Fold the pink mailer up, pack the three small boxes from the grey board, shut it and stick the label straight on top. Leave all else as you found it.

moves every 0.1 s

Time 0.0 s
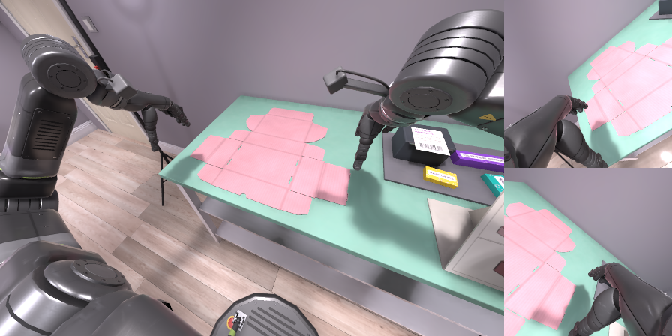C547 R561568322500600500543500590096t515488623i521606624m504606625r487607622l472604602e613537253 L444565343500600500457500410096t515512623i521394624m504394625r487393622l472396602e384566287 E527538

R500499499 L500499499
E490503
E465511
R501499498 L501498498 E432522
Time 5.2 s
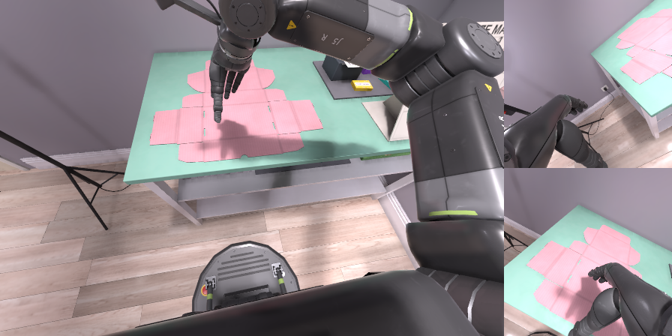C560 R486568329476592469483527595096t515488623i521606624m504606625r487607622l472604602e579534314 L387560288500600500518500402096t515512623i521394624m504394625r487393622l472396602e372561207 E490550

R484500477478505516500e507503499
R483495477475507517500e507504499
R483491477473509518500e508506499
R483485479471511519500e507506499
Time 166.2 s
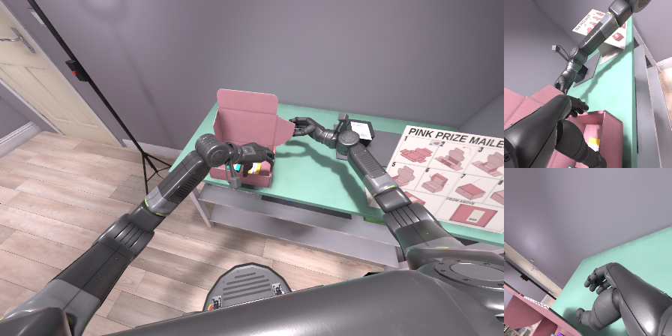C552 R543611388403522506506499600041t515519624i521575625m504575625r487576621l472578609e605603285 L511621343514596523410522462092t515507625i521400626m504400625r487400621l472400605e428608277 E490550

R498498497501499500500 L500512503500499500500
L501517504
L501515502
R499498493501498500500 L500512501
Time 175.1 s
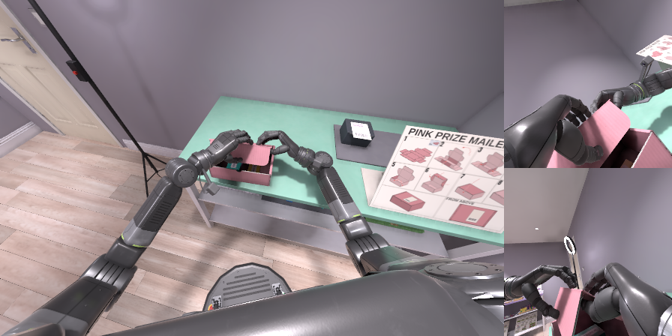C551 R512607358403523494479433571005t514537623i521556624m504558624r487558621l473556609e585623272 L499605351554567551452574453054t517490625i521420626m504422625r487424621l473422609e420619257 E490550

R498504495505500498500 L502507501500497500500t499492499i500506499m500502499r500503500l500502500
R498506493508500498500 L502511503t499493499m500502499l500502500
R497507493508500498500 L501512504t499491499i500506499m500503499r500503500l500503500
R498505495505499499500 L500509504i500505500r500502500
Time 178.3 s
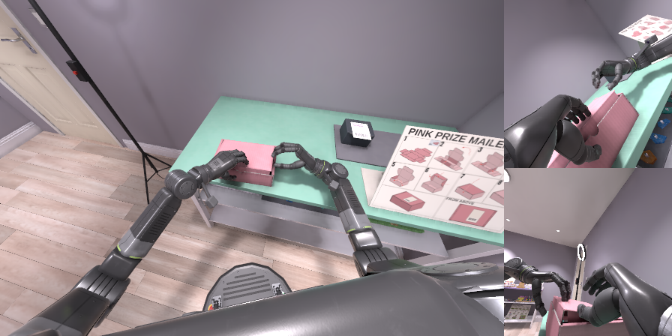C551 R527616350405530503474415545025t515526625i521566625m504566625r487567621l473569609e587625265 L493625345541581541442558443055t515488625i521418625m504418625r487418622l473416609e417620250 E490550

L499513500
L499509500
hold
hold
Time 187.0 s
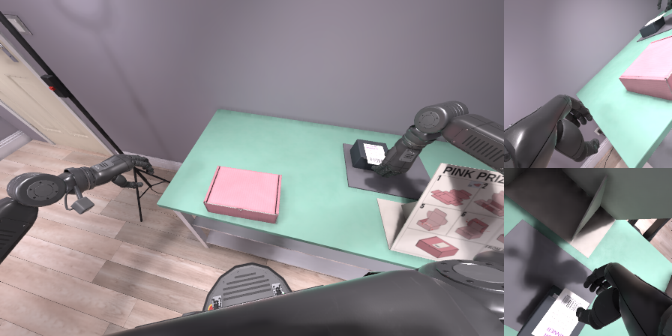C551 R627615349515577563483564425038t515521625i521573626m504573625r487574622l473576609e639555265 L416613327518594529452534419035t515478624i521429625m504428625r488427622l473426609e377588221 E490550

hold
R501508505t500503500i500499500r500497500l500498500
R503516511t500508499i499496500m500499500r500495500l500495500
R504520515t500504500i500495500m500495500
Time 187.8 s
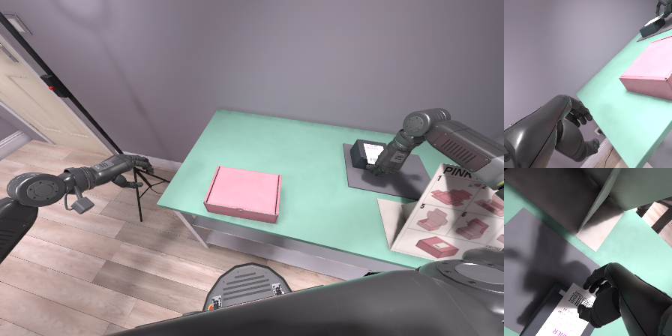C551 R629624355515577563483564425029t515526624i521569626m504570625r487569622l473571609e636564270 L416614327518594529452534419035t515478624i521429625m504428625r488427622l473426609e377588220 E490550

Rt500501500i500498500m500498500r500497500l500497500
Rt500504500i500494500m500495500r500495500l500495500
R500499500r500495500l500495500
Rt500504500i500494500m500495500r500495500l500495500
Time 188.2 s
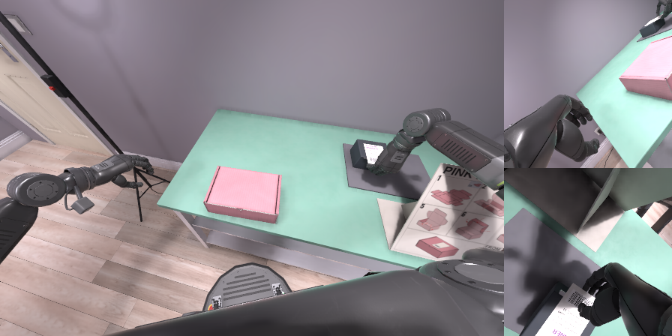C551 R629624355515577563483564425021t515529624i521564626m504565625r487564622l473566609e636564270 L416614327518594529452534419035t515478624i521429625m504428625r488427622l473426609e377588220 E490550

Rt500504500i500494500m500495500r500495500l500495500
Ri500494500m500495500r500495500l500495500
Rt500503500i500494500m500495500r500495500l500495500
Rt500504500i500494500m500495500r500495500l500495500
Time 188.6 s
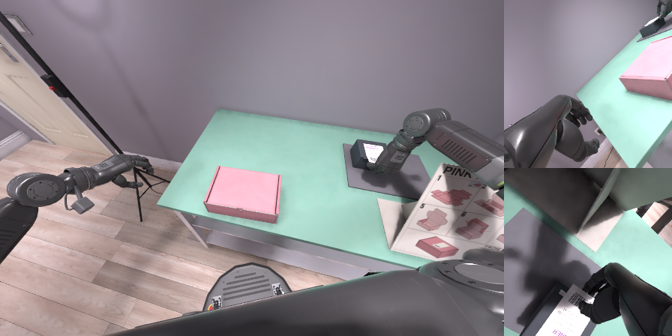C551 R629624355515577563483564425010t515533624i521557626m504559625r487558622l473560609e636564270 L416614327518594529452534419035t515478624i521429625m504428625r488427622l473426609e377588221 E490550

Rt500504500i500494500m500495500r500495500l500495500
Rt500504500i500494499m500495500r500495500l500495500
Rt500504500m500495500r500495500l500495500
Rt500501500m500500499r500494500l500495500
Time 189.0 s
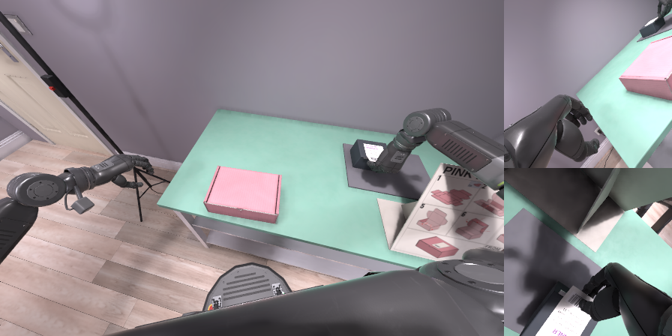C551 R629624355515577563483564425003t515535625i521552626m504553625r487553622l472554609e636564270 L416614327518594529452534419035t515478624i521429625m504428625r488427622l473426609e377588221 E490550

Rt500506498i500496499m500500499l500495500
Rt500507497i499495498
R500498501t500508498i499494498m500499500r500498500
R501489506l500499500
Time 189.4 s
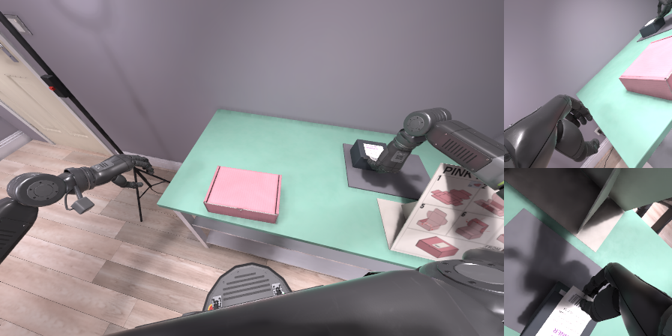C551 R629623355515577563483564425000t515536624i521550625m504553625r487548622l472550609e636564270 L416614327518594529452534419035t515478624i521429625m504428625r488427622l473426609e377588221 E490550

R502479511i500496499
R503474514t501506498i500496499m500499500
R503472513i500495498
R502472512t501506498m500499500
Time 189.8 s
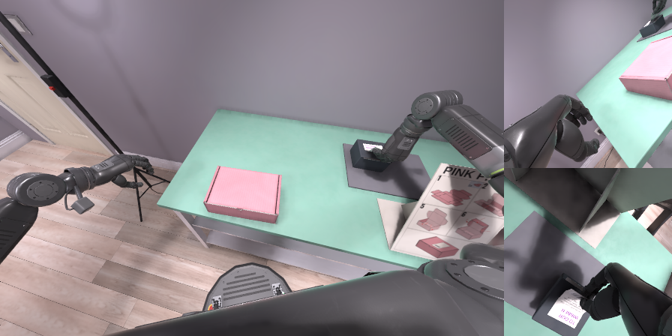C551 R631612360515577563483564425000t515538624i521549625m504552625r487547622l472549609e634565275 L416614327518594529452534419035t515478624i521429625m504428625r488427622l473426609e377588220 E490550

R502471512
R503472512
R502474511
R501483507
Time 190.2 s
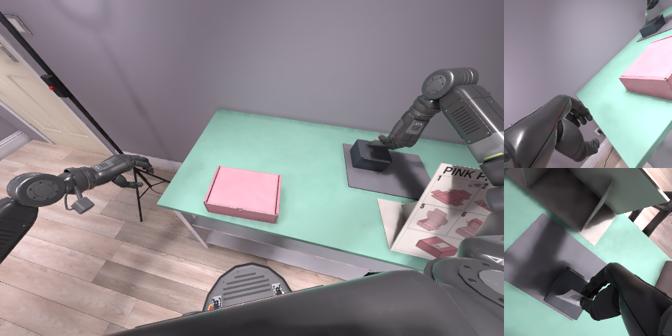C551 R632601365514577563483564425000t515538624i521549625m504553625r487547622l472549609e631566281 L416614327518594529452534419035t515478624i521429625m504428625r488427622l473426609e377588220 E490550

hold
Rm500498499
hold
hold
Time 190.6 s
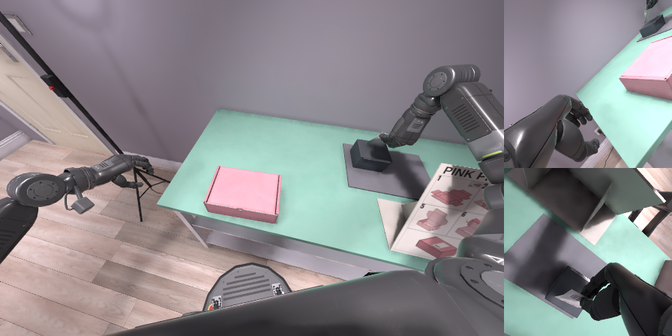C551 R632601365515577563483564425000t515538624i521549625m504552625r487547622l472549609e630566282 L416614327518594529452534419035t515478624i521429625m504428625r488427622l473426609e377588220 E490550

Re501497500
Re503490498
R500498500e504486497
Re504486497
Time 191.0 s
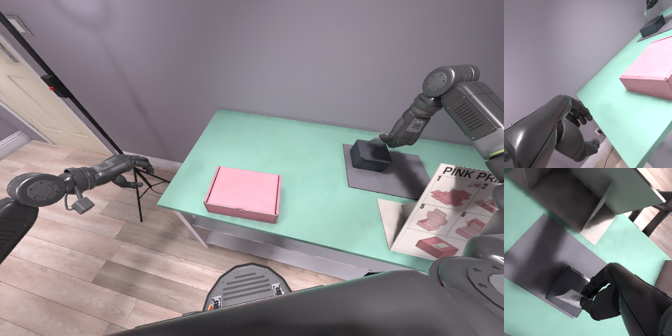C551 R632601365515577563483564425000t515538624i521549625m504552625r487547622l472549609e631563281 L416614327518594529452534419035t515478624i521429625m504428625r488427622l473426609e377588220 E490550

Re503488498
R499499500e502489499
Re502488498
Re502489498
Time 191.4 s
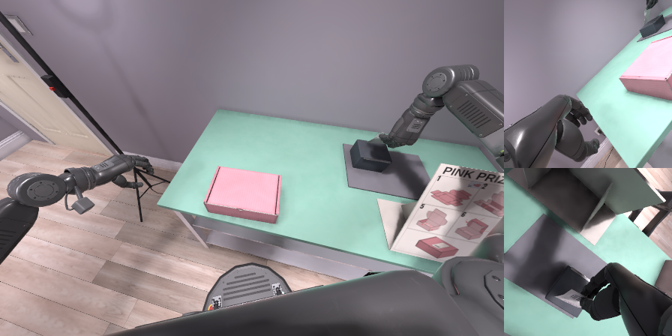C551 R632601365515577563483564425000t515538624i521549625m504552625r487547622l472549609e632558281 L416614327518594529452534419035t515478624i521429625m504428625r488427622l473426609e377588220 E490550

Re502489498
hold
Re501493498
hold
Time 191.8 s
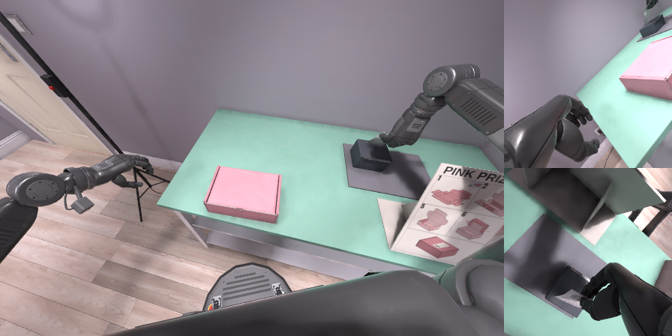C551 R632601365515576563483564426000t515538624i521549625m504552625r487547622l472549609e633554280 L416613327518594529452534419035t515478624i521429625m504428625r488427622l473426609e377588220 E490550

hold
hold
hold
R481493498 L509499500500504500500r500502500l500501500
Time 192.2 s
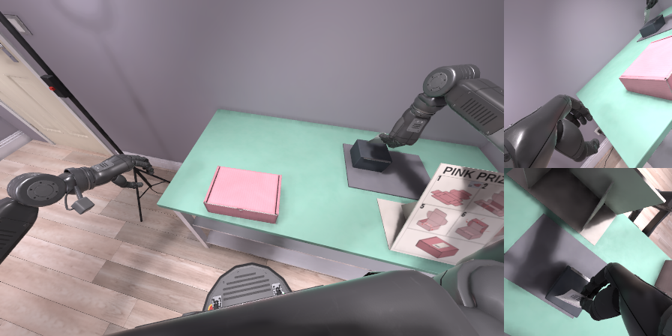C551 R631601365515577563483564425000t515538624i521549625m504552625r487547622l472549609e633553280 L417614327518594529451534420035t515478624i521429625m504428625r488427622l473426609e377588220 E490550

R461489496500501501500i499497499m500497499 L518498500501509500500t500495500i500502500m500502500r500503500l500503500
R446493494 L522498501501511500500t500498500l500502500
R440501492 L523499501501511500500t500496500r500503500l500503500
R439505490 L523499501501511500500t501488498i500507499m500504499
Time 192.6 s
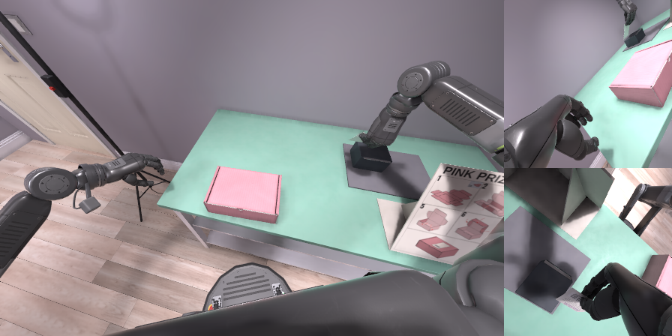C551 R609599362515577563482564426000t515538624i520550625m504551624r487547622l472549609e632554282 L427613328522594527439535429029t515475624i521431625m504430625r488431622l473429609e379591225 E490550

R441504489500501500500 L523498500501511500500t500497500i500503500m500504500r500503500l500503500
R442503486 L523497500501511501500t500496499i500503500m500502500
R443502484e490501516 L523498500500511501500t499503501m500501500r500502500
R445501483 L523498500500511500500t499500500l500502500
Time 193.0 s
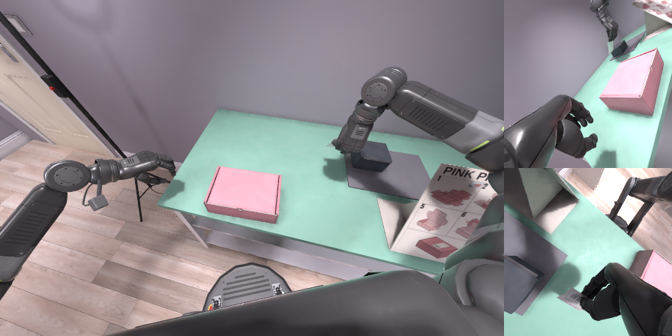C551 R585601356516576563481565426000t515538624i520550625m504551624r487547622l472549609e628556288 L437613328525594524428534440021t515470624i521435625m504433625r488434622l473431609e381594232 E490550

R446500483 L522498500501511500500t500494499i500503499m500502499r500502500l500503500
R447500482499501500500 L522499500501511500500t500501500i500499500m500501500r500502500
R449499481 L523499500501511500500t501495499i500503500m500501500r500503500l500503500
R449499481 L523498500501511500500t500502501i500499501
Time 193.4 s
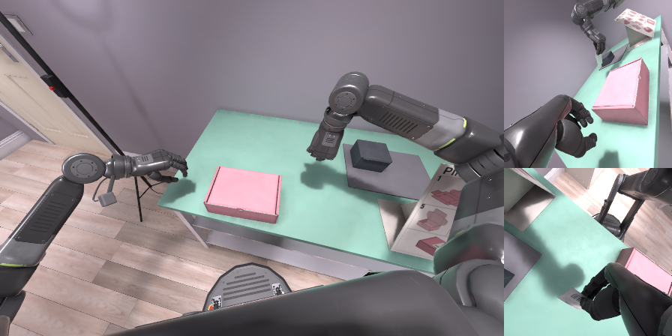C551 R563601348517577562481564426000t515538624i520550625m504551624r487547622l472549609e621558297 L447613328528594521419535453017t515467623i521436625m504435625r488436622l473435609e385597239 E490550

R449499481e476503525 L523498500500511500500t500499501i500503500m500504500r500503500l500502500
R449499480e471501527 L523498500500511500500i500503500
R449499480 L523498500501511500500t500498500i500504500m500504500r500503500l500502500
R449499480500501501500 L524498500501511500500t500497499i500501500m500499500
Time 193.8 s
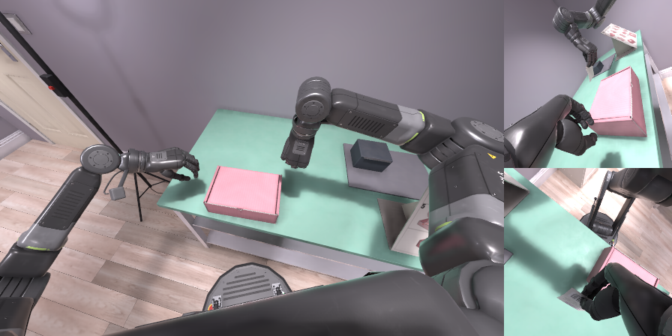C552 R541601340517577562480564426000t515538624i520550625m504551624r487547622l472549609e608558308 L457612328531593517413535467013t515467624i521440625m504439625r488440622l473437609e389599247 E490550

R449499480t500505499i500495499 L523497500501510501500t501490497i500504498m500502499r500502500l500503500
R449499479 L524498500501510501500t500498500i500502500m500503500
R449499480500500500500 L524498500501511500500t500496499i500503500m500502500r500502500l500503500
R449499480e452492520 L524498500501511500500t499504502i500498501m500500501
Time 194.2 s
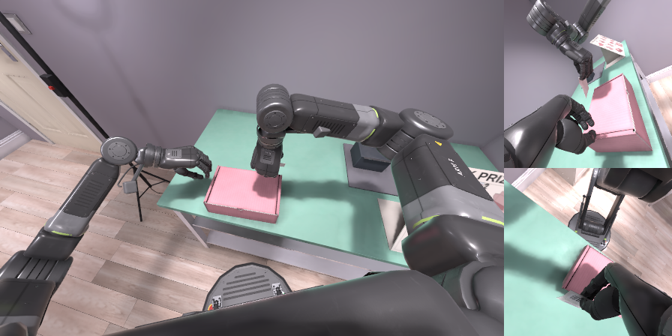C552 R520601331517577562480564426000t515537625i521548625m504551624r487547622l472549609e590560318 L467611328533594513408535481006t516462623i521442625m504440625r488442622l473440609e395601255 E490550

R449499480t501507498i500498500e452485517 L523498500501511500500t499500501i500503500m500504500r500503500l499503500
R450498480e450489513 L523497499501511500500
R453499480500501501500e453497509 L522497499501510500500t500498500i500501500m500501500l500501500
R471499487 L515498499500506501500t501489496i500505498m500502499
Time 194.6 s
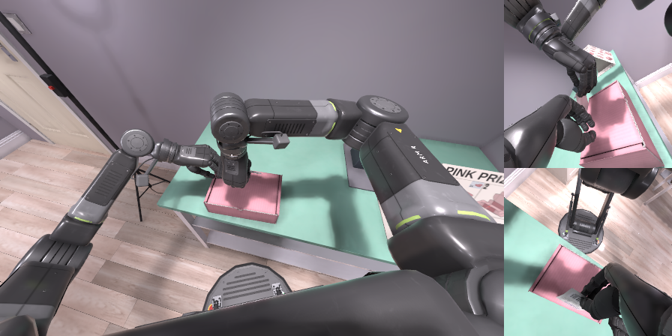C552 R500601323518577562479564426000t515538624i521550625m504551624r487547622l472549609e570556324 L476611328534594509406535495003t515462624i521444625m504443625r488444622l472442609e401601263 E490550

R490499495 Lt500498499i500501500m500500501
L502499499500500500500t501494498i500503499m500502499
Lt501490496i499506498m500503499
Lt502488495
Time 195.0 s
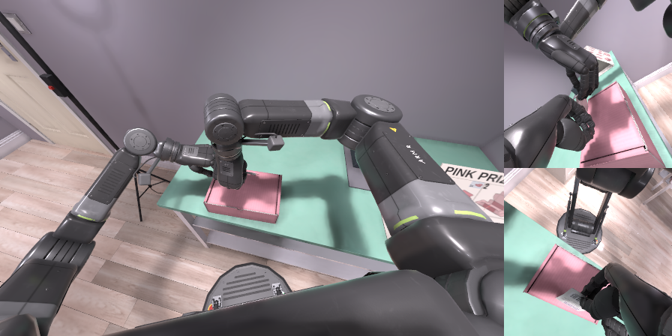C552 R499600323517577562478564426000t515538624i521550625m504551624r487547622l472549609e566556324 L476611328534594508406534496000t515455622i521446624m504446624r488444622l473442609e402601264 E490550

Lt501494498i499504499m500501500
Lt500504502i500500501m500498501
R502499499
Lt500506502i500499500m500499501
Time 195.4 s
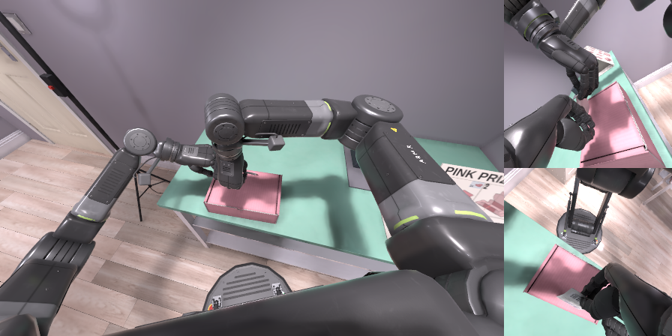C552 R499600323517577562478564426000t515538624i521550625m504551624r487547622l472549609e567556324 L476611328534594508406535496000t515458623i521445625m504445625r488444622l473442609e402601264 E490550

hold
hold
hold
R501503499500495500500
R502509499500490500500
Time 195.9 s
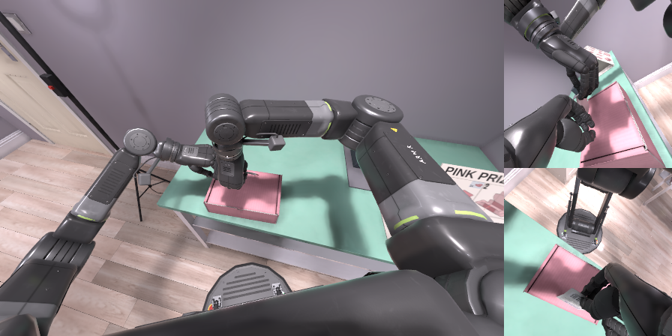C552 R499601323516577562480564426000t515538624i521550625m504551624r487547622l472549609e567556324 L476611328534594508406535496002t515461624i521444625m504445625r488444622l473442609e402601264 E490550

R502514498500492500500
R501516496 L503500500500501501500
R500516493 L516504504500504503500
R499515491 L531508509501508504500
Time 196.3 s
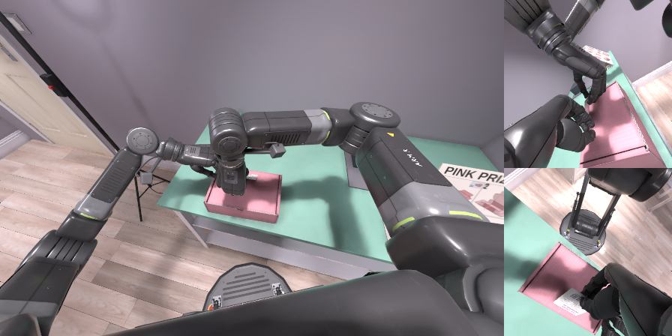C552 R499608322512577563486564424000t515538624i521550625m504551624r487547622l472549609e568560324 L479612329533594507406533498002t515461624i521444625m504445625r488444622l473442609e404601267 E490550

R499515491 L539510511501510505500
R500515491 L540510511501510506500
R499515490 L540510511501510506500
R499516491 L538511510501510506500
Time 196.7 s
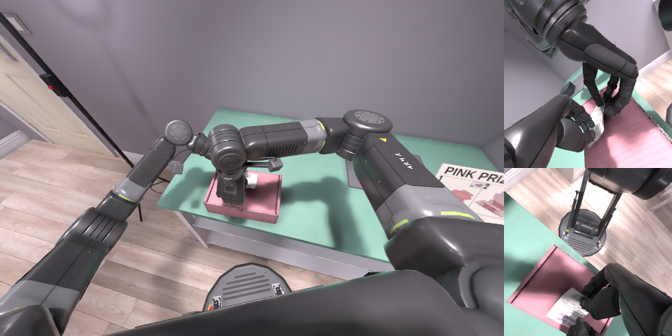C552 R498614318511577563486564424000t515538624i521550625m504551624r487547622l472549609e567564323 L495617334526597504404525512002t515461624i521444625m504445625r488444622l473442609e417599279 E490550

R499516492 L527513507501507504500
R499515493t500504499m500499499 L517514504501504502500
R499509496t500501500i500499500 L506514501
Rt500499500i500501500m500501500r500501500l500501500 L502513499
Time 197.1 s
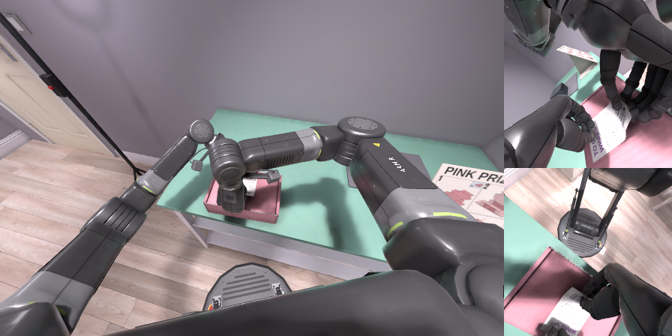C552 R498621316512577563486564424000t515538624i521550625m504551624r487547622l472549609e566568322 L503622336522597503404521520001t515461624i521444625m504445625r488444622l473442609e425599284 E490550

Rt500499500i500501500m500501500r500502500l500502500 L500511499500500501500t500501501
Rt500498500i500503500m500502500r500503500l500503500
Rt500498499i500506501m500503500r500503500l500503500 Lt501504502
Rt500495499i500510500m500507500r500507500l500507500 Lt501507502
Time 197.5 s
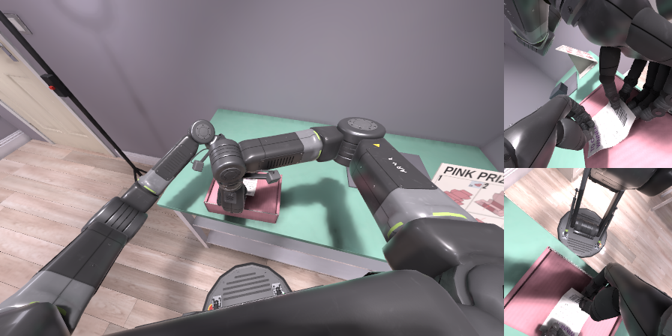C551 R498621316511577563486564424001t515535625i521549625m504553624r487550622l472552609e566568323 L503623337522598503404521520000t515456622i521444625m504445625r488444622l473442609e426599284 E490550

Rt500493500i500517499m500509501r501509499l500510500 Lt501509503
Rt500496500i500511497l500508500 L500508498t500510503
Rt500500501i500510499r500508500l500507500 Lt500511504
R501499498t500500501i500503501m500503500r500507501l500506500 Lt500512504
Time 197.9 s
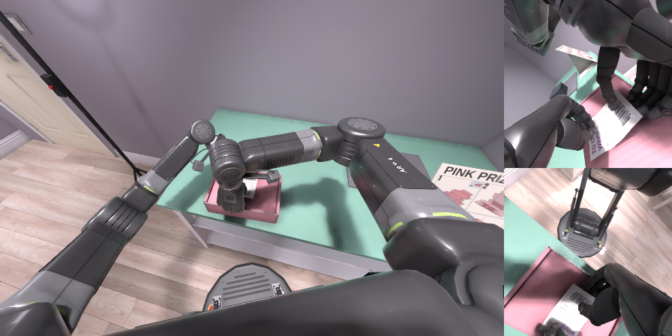C551 R498621316511577563486564424018t515530624i521563624m504562625r488559621l472562609e566568323 L503623337522598503404521520000t515456623i521444625m504445625r488444622l473442609e426599284 E490550

R500499494t499500500i500501502m500502500 Lt501513504
R499499489t500498500i500500501m500503500r500504500l500504500 Lt501514503
R498498486 Lt501515503
R498499485t500498500i500501500m500503500l500502500 Lt501515503
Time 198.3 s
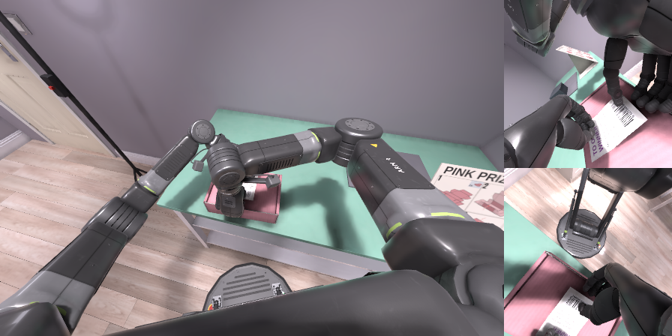C551 R497620312511577563486564424021t515529625i521565625m504564625r488566621l472567609e565568323 L503623337522597503404521520000t515458623i521444625m504445625r488444622l473442609e426599284 E490550

R498499486t500498500i500502500m500503500r500502500l500502500 Lt501516504
R499497486 Lt501516504
R507486484t500497500i500503500m500503500r500503500l500503500 L499505499t501517504
R519475482m500502500 L498502497t501518504
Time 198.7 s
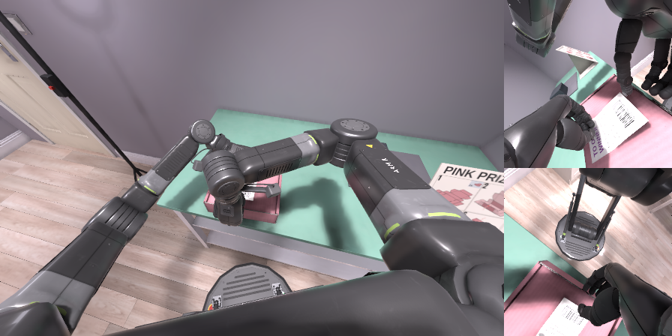C551 R498618306511577563486564424026t515527625i521567625m504567625r488568621l472570609e563568323 L503622337522597503404521520000t515459624i521444625m504445625r488444622l473442609e426599284 E490550

R531470483t500495500i500505500m500504500r500504500l500505500 L496502489
R536472484 L494503479t501516503
R525483489 L493504472t503513502
R510494495r500501500 L493505471499500500500t505510502
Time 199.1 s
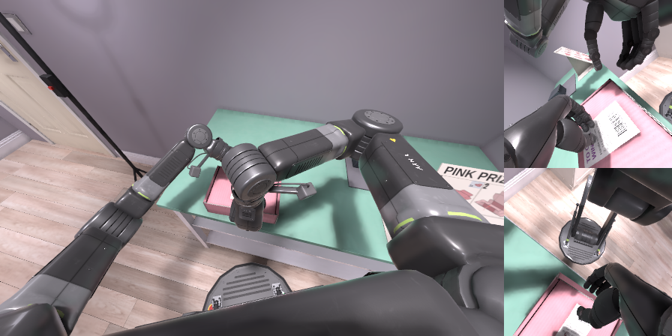C552 R509608300511577563485564424034t515523625i521572625m504571625r488571622l472574609e572563323 L502622332522598504404521520008t511467626i521444625m504445625r488444622l473442609e421601280 E490550

L493506471t507506501
L493506471t508504501
L493506470t509502501
L495506471t509501501
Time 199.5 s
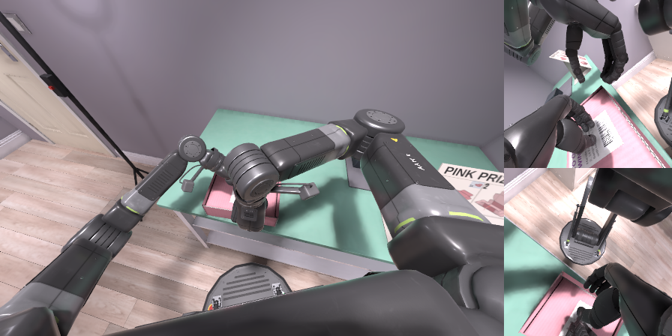C552 R510608299511577563486564424035t515522625i521572625m504571625r488572622l472574609e572563323 L500622320522598504404521520009t512469626i521444625m504445625r488444622l473442609e416604274 E490550

R500499499 L496508480t509500500
L498507490t508500500
L499495495t508500500
L500483496t508501501
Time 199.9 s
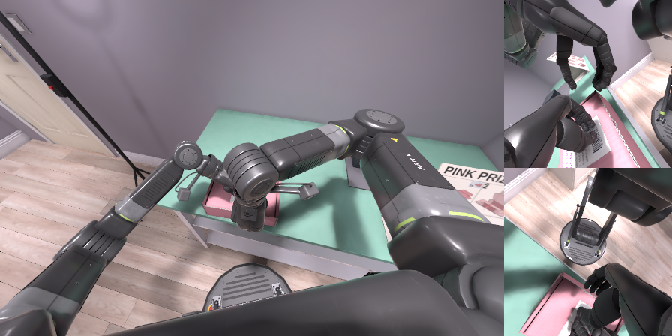C552 R510608299511577563486564424035t515522625i521572625m504571625r488572622l472574609e572563323 L499622315521598503404520520006t518466625i521444625m504445625r488444622l473442609e414605272 E490550

L500482498t501498500
L500491498t495496499
hold
Lt496498499
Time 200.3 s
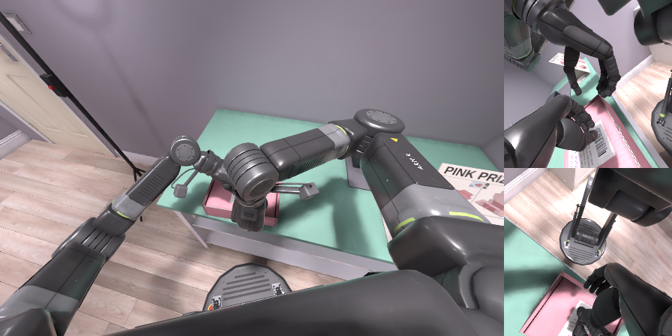C552 R510608299511577563486564424035t515522625i521572625m504571625r488572622l472574609e572563323 L499617314522598503404521520004t518463625i521444625m504445625r488444622l473442609e414604273 E490550

hold
hold
R508494499499504501500t500498500i500501500m500502500r500502500l500501500 L482490499500493499500t500502500i500498500m500497500r500497500l500497500
R515490498497508502500i500502500m500503500l500502500 L465481499500486498500t500503500i500497500m500496500r500496500
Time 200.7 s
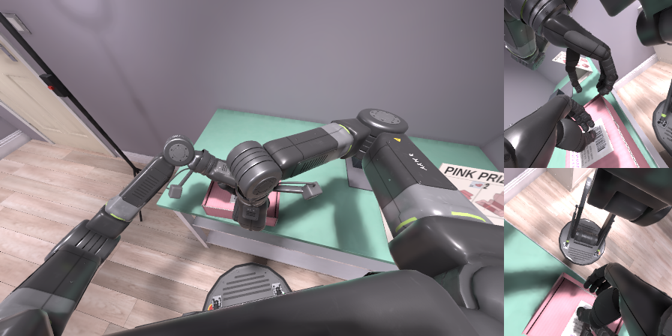C552 R512606299513578561482563424036t515521625i521573625m504572625r488573622l472575609e573563322 L494615314522597504403522513005t515463624i521443625m504443625r488443622l473441609e411603271 E490550

R518489497495510503500t500497500i500503500m500503500r500503500l500503500 L461482499500485498500t500505500i500495500m500495500r500495500l500495500
R518492497495511503500i500502500 L467488498499487498500t500503500i500497500m500497500r500497500l500497500
R519495499495511503500t501497500i500503500m500503500r500503500l500503500 L472492499499489499500t500505500i500495500m500495500r500495500l500495500
R519497499496510502500i500502500m500502500 L475495500499490499500t500503500i500497500m500497500r500497500l500497500
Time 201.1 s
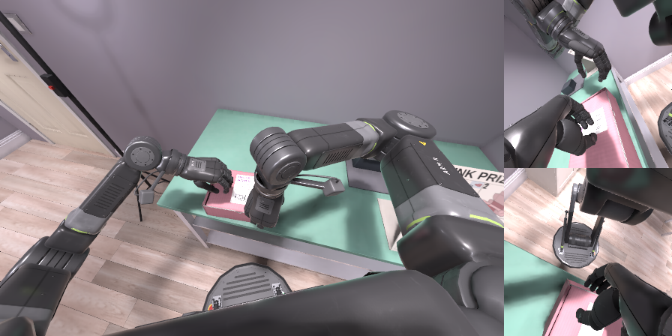C551 R520604299518583553468556424043t515518625i521576625m504576625r488576622l472578609e585562320 L480610314524597508403524495015t515468624i521438625m504438625r488437622l473435609e400601262 E490550

R519498499496510502500t500496500i500504500m500504500r500504500l500504500 L476496500500490499500t500506500i500494500m500495500r500495500l500495500
R518498498496510503500t500498500i500502500m500502500r500502500l500502500 L476496499500490499500t500503500i500498500m500498500r500498500l500498500
R518499498495510503500t500496500i500504500m500504500r500504500l500504500 L476496499500491499500t500506500i500494500m500494500r500494500l500494500
R518500499495509503500t500498500i500502500m500502500r500502500l500501500 L476496499499491499500t500503500i500498500m500497500r500497500l500497500
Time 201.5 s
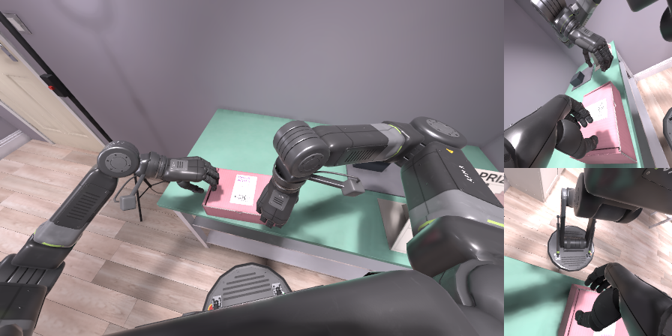C551 R528604298522587544455549426050t515515625i521580625m504580625r488580622l472582609e597563315 L470609314524596511405526481026t515473624i521433625m504433625r488432622l473430609e392600253 E490550

R518500499496509502500t500496500i500504500m500504500r500504500l500504500 L476496500499491499500t500507500i500494500m500494500r500494500l500494500
R517500499496510502500t500498500i500502500m500502500r500502500l500502500 L476496500500490499500t500503500i500498500m500498500r500498500l499498500e484490479
R517500499496510502500t500495500i500504500m500504500r500504500l500504500 L476496499500490499500t500506500i500493500m500494500r500494500l499494500
R518500499496510503500t500497500i500502500m500502500r500502500l500501500 L476496499500491499500t500502500i500497500m500498500r500498500l500498500
